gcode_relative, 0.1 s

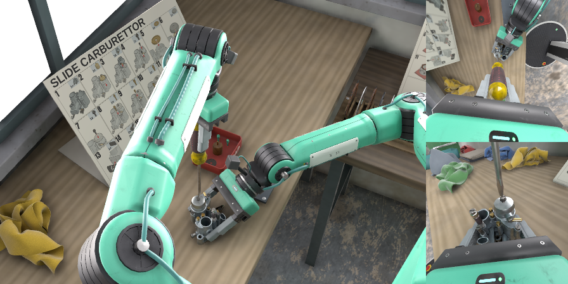R 558 -61 20, 34 81 -47, 92 -39 0, 75. L 575 -69 287, 1 10 -99, -99 15 1, 31. Base. Camera 139 433 1053, 40 -51 -76, -79 -61 -1

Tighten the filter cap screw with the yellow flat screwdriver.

T1 G91 G1 X0.0 Y0.0 Z0.0 A0.0 B0.0 C0.0 S65.2
T2 G91 G1 X-0.4 Y-0.2 Z-0.7 A0.1 B0.0 C11.4 S0.0
